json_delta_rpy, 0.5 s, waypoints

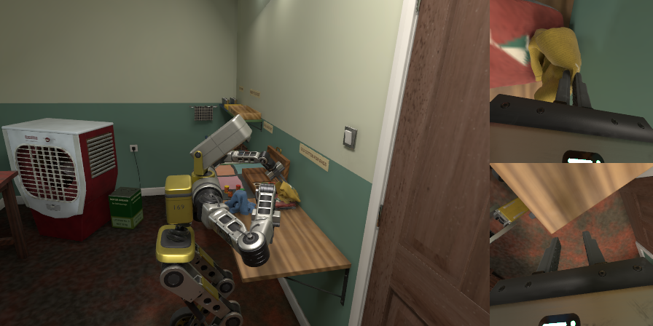R 268 -242 912, 1 0 -100, 94 -33 1, 38. L 550 369 907, 64 3 -77, 77 3 64, 6. Base. Camera -30 -1246 1570, 19 93 -31, 98 -19 3

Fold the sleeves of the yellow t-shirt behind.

{"right": {"position": {"x": 0.0, "y": -0.1, "z": 0.3}}, "left": {"position": {"x": -21.0, "y": 0.2, "z": -21.8}, "rotation": {"roll": 0.0, "pitch": 0.1, "yaw": 0.0}, "grip": 0.05}, "base": {"forward": -0.1, "left": 0.0, "turn_left": 0.0}}
